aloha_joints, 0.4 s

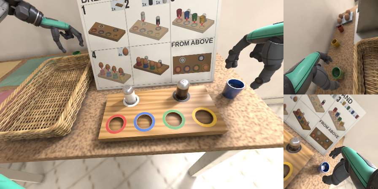R joints 124 59 -84 121 -99 72 -139, 540 -121 886, 0 1 -100, 91 41 0, 68, tips 15 5 124, 23 89 125, 7 89 125, -10 40 66, -22 39 60. L joints 122 57 -85 32 113 -82 -57, 653 546 878, 1 0 -100, -84 54 -1, 69, tips 15 -4 124, 24 -89 126, 6 -88 125, -10 -41 66, -21 -39 60. Torso joints 81. Base. Head 19 28. Camera 245 30 1094, 61 29 -74, 30 -95 -12
[2.132, 0.992, -1.483, 0.554, 1.967, -1.425, -0.998, 0.72, 0.015, -0.004, 0.124, 0.024, -0.089, 0.126, 0.006, -0.088, 0.125, -0.010, -0.041, 0.066, -0.021, -0.039, 0.060, 2.162, 1.023, -1.462, 2.112, -1.732, 1.260, -2.419, 0.71, 0.015, 0.005, 0.124, 0.023, 0.089, 0.125, 0.007, 0.089, 0.125, -0.010, 0.040, 0.066, -0.022, 0.039, 0.060, 0.081, 0.000, 0.000, 0.000, 0.333, 0.482]

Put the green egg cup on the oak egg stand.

[2.075, 1.036, -1.468, 0.626, 1.979, -1.378, -0.990, 0.72, 0.015, -0.004, 0.124, 0.024, -0.088, 0.126, 0.006, -0.088, 0.125, -0.010, -0.041, 0.066, -0.021, -0.039, 0.060, 2.110, 1.034, -1.489, 2.132, -1.797, 1.214, -2.403, 0.72, 0.015, 0.005, 0.124, 0.023, 0.089, 0.125, 0.007, 0.089, 0.125, -0.010, 0.040, 0.066, -0.021, 0.039, 0.059, 0.081, 0.000, 0.000, 0.000, 0.333, 0.482]
